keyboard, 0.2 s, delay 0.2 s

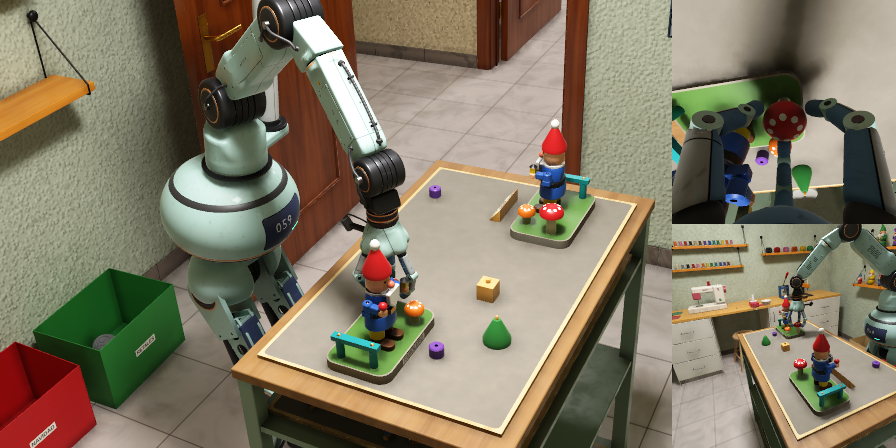R 10 1041 1476, 1 100 0, 94 -1 35, 54, tips 0 -34 147, 31 18 146, -31 18 146. Base. Camera 1126, -5 52 86, 100 9 0

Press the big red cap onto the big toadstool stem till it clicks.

> a1 r24 w1 x1
